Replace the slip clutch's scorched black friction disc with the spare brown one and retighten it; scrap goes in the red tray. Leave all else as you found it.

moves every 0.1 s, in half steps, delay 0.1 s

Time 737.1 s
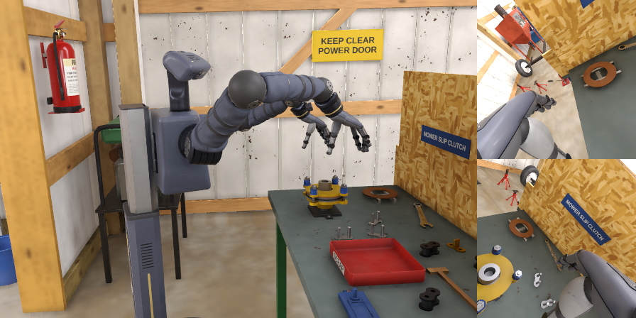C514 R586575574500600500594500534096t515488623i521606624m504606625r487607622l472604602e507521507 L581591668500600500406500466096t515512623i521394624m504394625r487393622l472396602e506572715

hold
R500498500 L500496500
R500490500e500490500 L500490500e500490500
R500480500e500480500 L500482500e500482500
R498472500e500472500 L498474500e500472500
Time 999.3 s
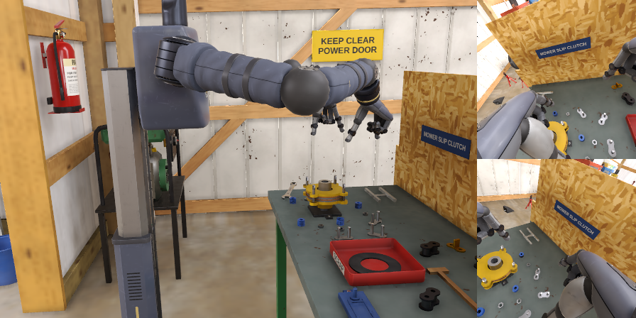C514 R591560541481595525587505548071t515488623i515605624m506543574r490540566l478539559e534518454 L572560574510596474412496452072t515512623i515394624m506456574r490460566l479461559e527529655

B498500470
R501500504 B499500486
R502500508 L501500506
hold
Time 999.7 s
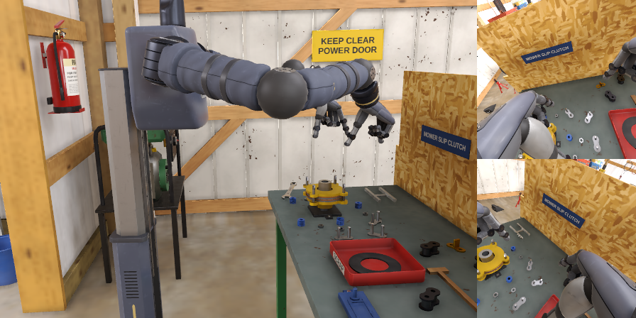C514 R588560530483595527591505541071t515488623i515605624m506543574r490540566l478539559e523518446 L572560564508596473409496459072t515512623i515394624m506456574r490460566l479461559e535529646

hold
hold
hold
hold
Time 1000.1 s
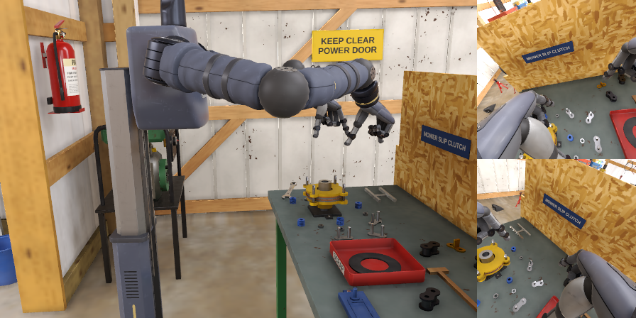C514 R589560532483595526591505542071t515488623i515605624m506543574r490540566l478539559e523518447 L573560566508596473409496459072t515512623i515394624m506456574r490460566l479461559e535529647

hold
hold
R489512515498498498500t500502501i500497501 L494512520502508500500t500494501i500503501
R475524528495496497500t500511501i500489501 L487524537504518499500t501485501i500511502
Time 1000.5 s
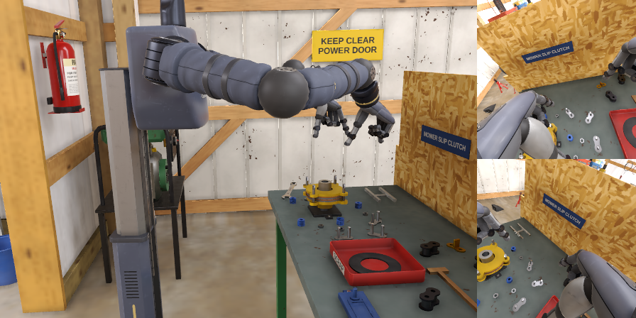C514 R588560531483595526591505541071t515488623i515604624m506543574r490540566l478539559e523518446 L573560566508596473409496460072t515512623i515394624m506456574r490460566l479461559e535529647

R465536540493496495500t500512501i500488501 L481534555508528498500t500484501i500511502
R459540549492496493500t500513501i500488500 L477540566509534496500t500487500i500514500
R456544554492496493500i500489500 L476544570507536496500t500487500i500511500
R454548555492494493500t500504499i500488500 L476544570508536498500t500486500i500511500e429484582
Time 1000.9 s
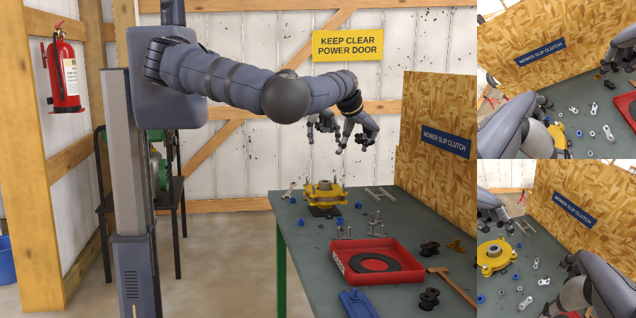C514 R581568540486597521590504544050t515502627i515590625m506543574r490540566l478539559e524522449 L568569578504597478402500480047t515494624i515409625m506456574r490460566l479461559e526529661

R454548555492494493500t500503498i500489500 L478544570510536498500t500492500i500512500e428478576
R454550553491494494500t500508499i500490500 L477544568509536496500t500495500i500512500e424478569
R454550553491494494500t500510500i500495500 L475546568507536496500t500498500i500505500
R454548555492494493500t500511500i500496500 L475546568508536498500i500504500
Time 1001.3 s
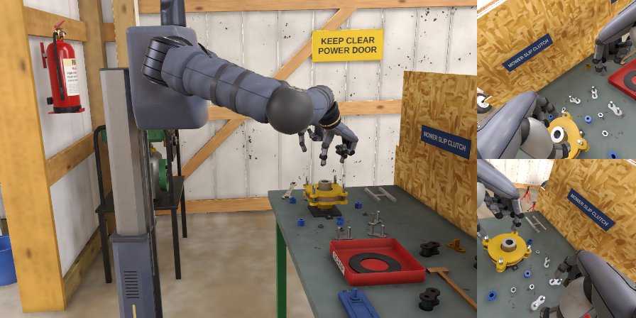C514 R572578550489598514588503548039t515506624i515578626m506543574r490540566l478539559e527528456 L564577592501599483400502505030t515484624i515422625m506456574r490460566l479461559e510526677

R452550555491494494500t499500500 L476546570510536498500t500497500
R454548555490494492500t500506499i500490498m500500499r500500499l501500499 L476544570509536496500t500498500i500504500
R454548555492494491500t500502500i500499500m500500501r500500501l501500500e511532553 L478544570509536496500t501489498i501513497m500500498r500500498l500499498
R454550553492494493500t500505500m500500501 L477544568510536498500t500496499i500504499m499500500r500500501l500499500
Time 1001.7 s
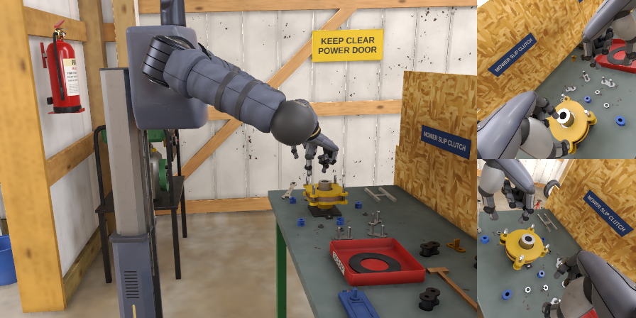C514 R561590564495600506585501552026t515515624i515570625m506543574r490540565l479539559e530536466 L558589609500600491406503535024t515481624i515427625m506456574r490460566l479461559e495520687

R458556545493496495500t500503500i500501500m500500501r500500501 L475544568510536498500t500501500i500497500m500500501r500500501
R465562540493496495500t500503500i499502500 L477548566507536496500
R476566530495496495500 L480558559507532496500
R481572518e485534528 L484572548508526498500i499499500
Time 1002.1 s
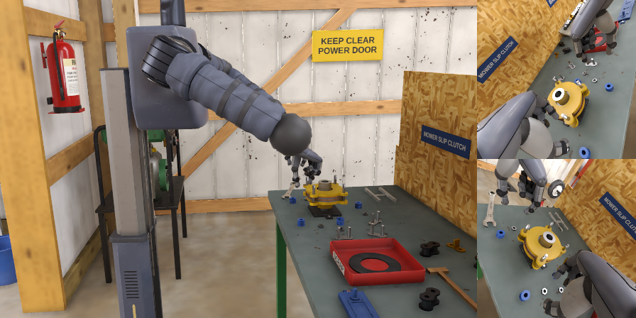C514 R553603573499600501584501555023t515519624i515572625m506543575r490540566l479539559e530544477 L553599624500600497419502559023t515479624i516427625m506457575r490460566l478460559e485515691

R491574508i500501500 L491588526504516499500
R498572502500500500500 L499594506502506500500
R500562498 L500582498
R500544498 L500560500
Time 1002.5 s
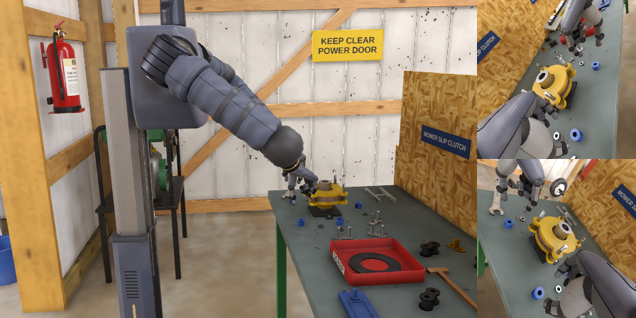C514 R551619575499600500583501555024t515520624i515574625m506543575r490540566l479539559e526552482 L551618629500600500425500566024t515480624i515427625m506456575r490460566l478460559e488520690

R500522498 L498530500
R498508500
L500500500
hold
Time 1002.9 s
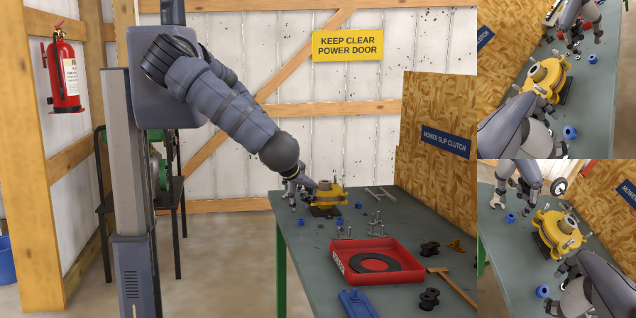C514 R551624575499600500583501555024t515520624i515574625m506543575r490540566l479539559e524555483 L551624630501600500425501566024t515480624i515427625m506456575r490460566l478460559e490524688

R502502498 L502502500i500499500
R502520498t500506499i500494499m500500499r500500499 L504520499t500494500i501505500m500500499r500500499
R502540498t500502500i500498500e494512509 L504540499t500498500i500501500r500500499
R500548500t501507499i501493499m500500499l500500499e492514512 L502548500t501492499i501507499l501500499
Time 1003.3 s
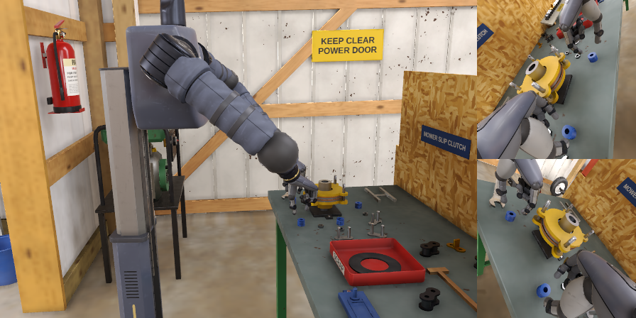C514 R551627575499600500583501555020t515522624i515571625m506543574r490540566l479539559e524555483 L552627629501600500425500566020t515478624i515429625m506457574r490460566l478460559e490526687

R500542500t500498501i500501501m500500501l500501500 L500542502t500502500i500499500r500500501l501501500
R500524500m500500501 L500524502m500500501r500500501
R500508500r500500501l500500501 L500508500i499497501
Rt500499500
